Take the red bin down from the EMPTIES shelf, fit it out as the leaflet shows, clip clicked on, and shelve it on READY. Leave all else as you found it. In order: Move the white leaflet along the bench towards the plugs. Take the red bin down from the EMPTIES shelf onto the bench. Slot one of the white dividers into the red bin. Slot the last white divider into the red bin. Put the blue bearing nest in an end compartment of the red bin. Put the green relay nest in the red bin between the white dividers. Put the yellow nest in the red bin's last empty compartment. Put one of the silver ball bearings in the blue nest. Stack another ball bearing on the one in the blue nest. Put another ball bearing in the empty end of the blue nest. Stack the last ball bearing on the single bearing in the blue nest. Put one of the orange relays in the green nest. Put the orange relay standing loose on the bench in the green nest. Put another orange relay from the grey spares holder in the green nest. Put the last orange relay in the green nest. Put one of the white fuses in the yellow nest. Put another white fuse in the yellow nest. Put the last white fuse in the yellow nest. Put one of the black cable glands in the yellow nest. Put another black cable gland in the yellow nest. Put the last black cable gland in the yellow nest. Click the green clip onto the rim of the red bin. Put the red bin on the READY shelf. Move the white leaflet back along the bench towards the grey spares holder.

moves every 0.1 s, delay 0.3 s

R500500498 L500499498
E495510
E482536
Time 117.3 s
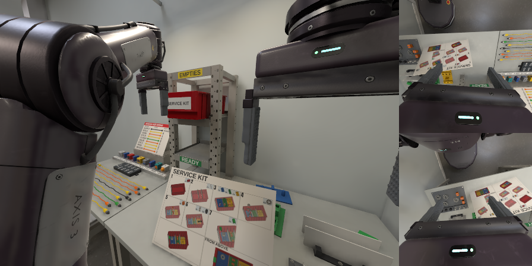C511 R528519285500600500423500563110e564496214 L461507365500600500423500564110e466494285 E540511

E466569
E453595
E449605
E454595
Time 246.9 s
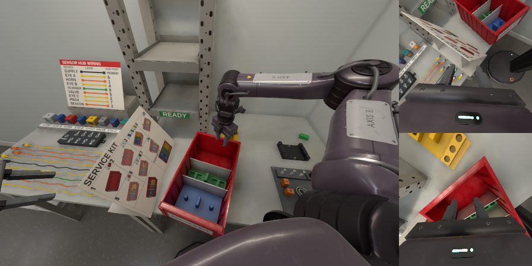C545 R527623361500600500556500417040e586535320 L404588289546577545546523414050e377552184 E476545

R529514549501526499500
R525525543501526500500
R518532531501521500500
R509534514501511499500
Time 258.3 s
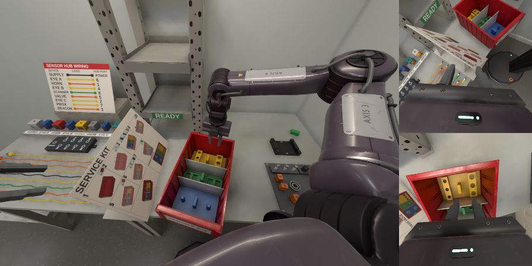C545 R517620352500600500594500467030e580531323 L404580289546577545546523414050e377551185 E476545

B508513429
B508514425
B508514423
B508514423
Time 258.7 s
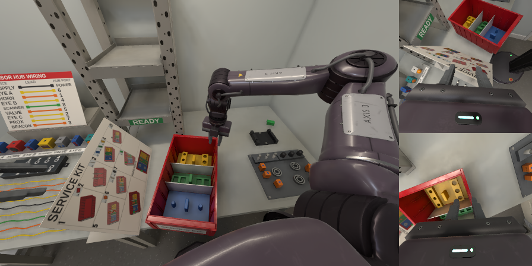C545 R517620352500600499594500467030e579531324 L404580289546577545546523414050e378551183 E476545

B508514425
B507513429
B506512434
B506511440
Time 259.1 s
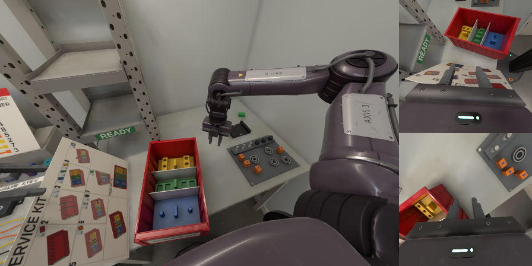C545 R517620352500600499594500467030e579531324 L404580289546577545546523414050e378551183 E476545

B505510448
B504508458
B503506468
B502504479
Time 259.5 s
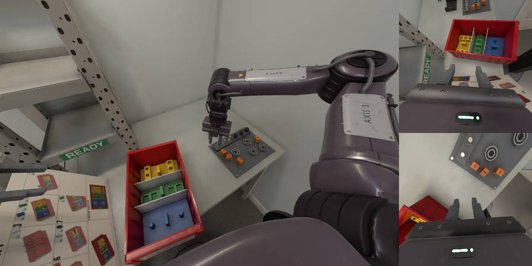C545 R517620352500600499594500467030e580531323 L404580289546577545546523414050e377551184 E476545

B501502490
hold
hold
R505503503500484500500 B500500500
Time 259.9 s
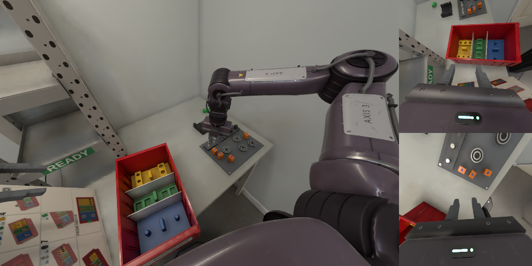C545 R517620352500600499594500467030e581531322 L404580289546577545546523414050e376551186 E476545

R508507507500467499528
R511510510500462499500
R512511511501462499500e496498501
R513512512500461499500
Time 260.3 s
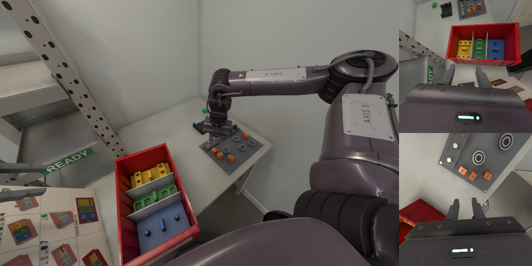C545 R518621353500600499599499483030e582531322 L404580289546577545546523414050e376551187 E476545

R513512512500461499500
R514513512500461498500
R514512513500462498500e498506503
R514512513499462498500e499508503
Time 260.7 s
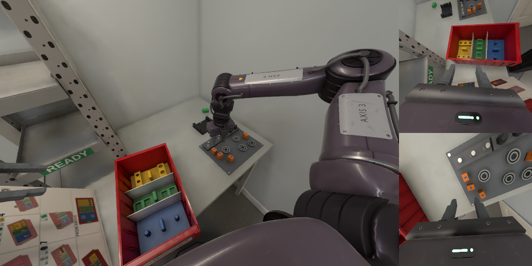C545 R523626359502600500591498541049e581531322 L404580289546577545546523414050e376551187 E476545

R514513513499461498500e499511504
R514513512499461498500e499508503
R514512512499462498500e499509503
R513511512499462498500e497510504
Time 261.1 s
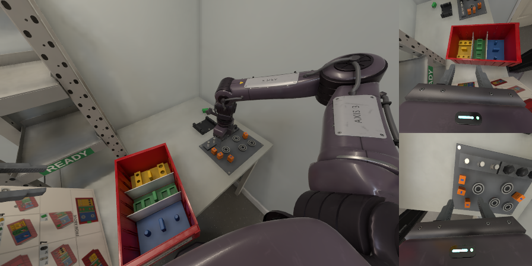C545 R529632365505600502552496585058e581533323 L404580289546577545546523414050e376551187 E476545

R513511511498462498500e498512504
R511509508498466498500e498508503
R508507506499472498500
R505504504499480499500
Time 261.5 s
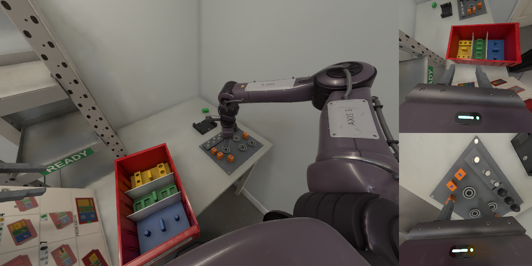C545 R534638371507600503495497600058e581537324 L404580289546577545546523414050e376551187 E476545

R502501501499488499500
R501500500500494499500
hold
R501499499500499500500
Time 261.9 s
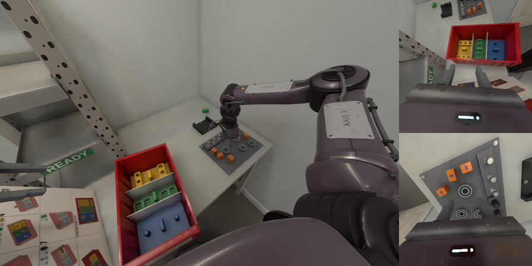C545 R537641373508600503459500591058e581539324 L404580289546577545546523414050e376551187 E476545

R501499499
hold
hold
R501516499e499513503
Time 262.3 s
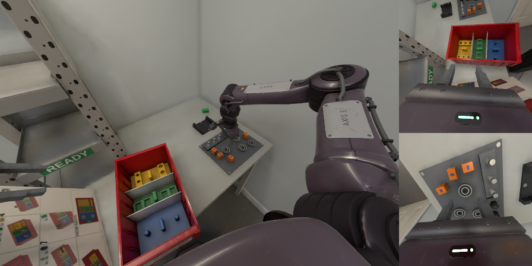C545 R538641374508600504455500589058e580539325 L404580289546577545546523414050e376551187 E476545

R503532499501500501500e498523505
R504534499
R501527500
R500522499
R500518498500500500460
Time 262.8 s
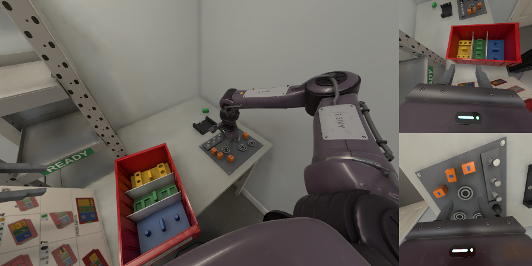C545 R538648374508600504455500589058e580544326 L404580289546577545546523414050e376551187 E476545

R501512499500500500460
R500507499500500500460
hold
R501500499501500500460
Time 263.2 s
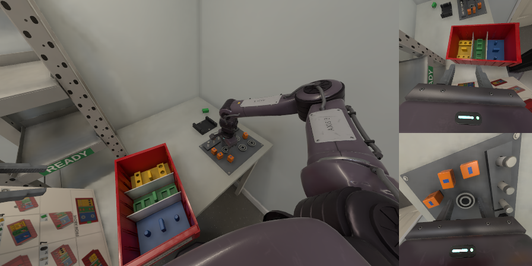C545 R538659374508600504455500589058e578549327 L404580289546577545546523414050e376551187 E476545

R501499499501500500490
R501499499500500500490
R501499499500500500490
hold
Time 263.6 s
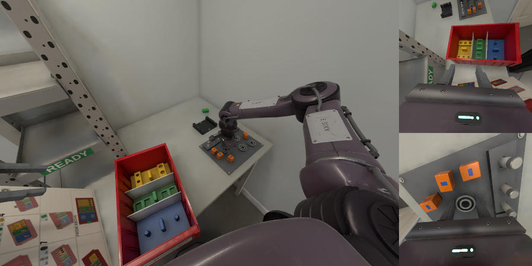C545 R538661374508600504455500589047e577550327 L404580289546577545546523414050e376551186 E476545

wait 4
R500476499
R498454498
R489447493
R478453484
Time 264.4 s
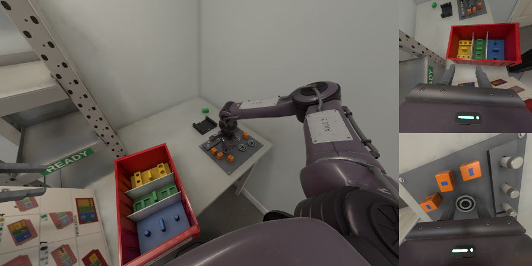C545 R538661374508600504455500589047e577550327 L404580289546577545546523414050e376551187 E476545

R469462471
R464472460e491486501
R464478454e489487502
R465481451e484485503
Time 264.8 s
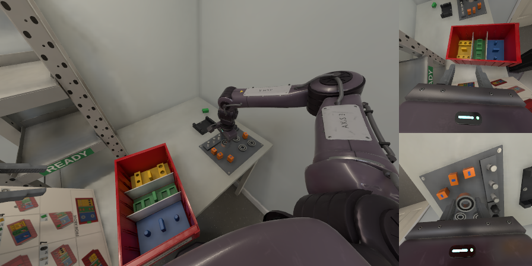C545 R533641370508600505455499589047e581542325 L404580289546577545546523414050e376551187 E476545

R466484449e480482503
R466486448e474479503
R467488448e470478502
R467489447e468484503
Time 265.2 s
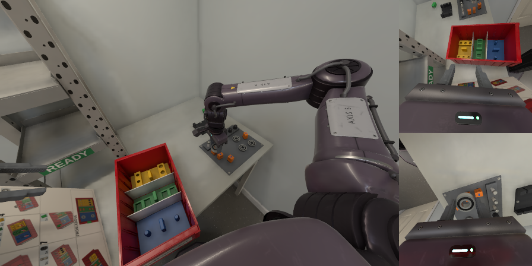C545 R517630351508600505455499589047e577535325 L404580289546577545546523414050e376551187 E476545

R467491446e464487503
R468492446e458482499
R469493446e455485497
R468495445e453493497
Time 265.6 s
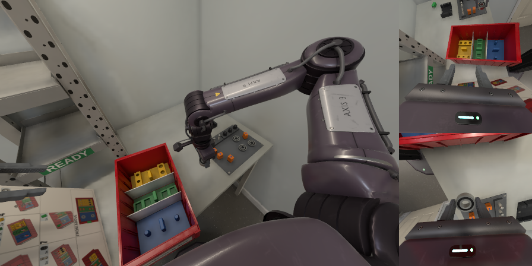C545 R503624329508600505455499589047e565527326 L404580289546577545546523414050e376551187 E476545

R469499446e450499496
R471504448e449504494
R477514458e454510494
R485521472e466514496
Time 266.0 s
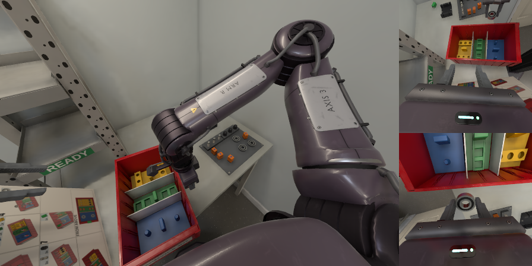C545 R488622305508600505455499589047e545521325 L404580289546577545546523414050e376551187 E476545

R494518486e481512499
R500512496500500501500e492508501
R502507500e498504501
R502503500
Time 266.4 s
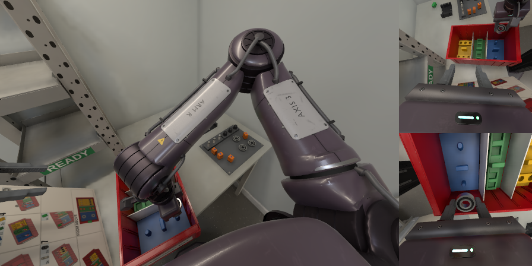C545 R478627287509600504455500589047e525524323 L404580289546577545546523414050e377551188 E476545

hold
hold
hold
hold
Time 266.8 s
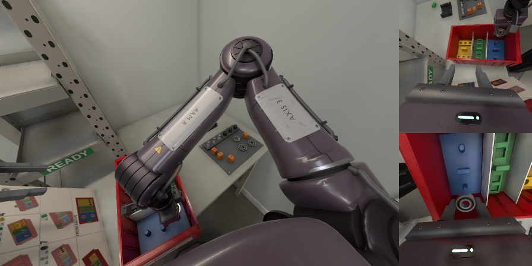C545 R477631286508600504455500589047e523527322 L404580289546577545546523414050e376551187 E476545

hold
hold
hold
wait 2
R502511500
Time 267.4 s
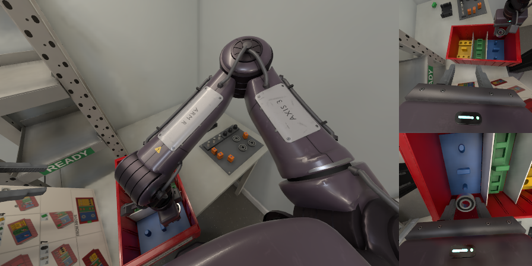C545 R477631286508600504455500589047e523527322 L404580289546577545546523414050e376551187 E476545

R502524500
R502528499
R501528499
R501527499
R502525499
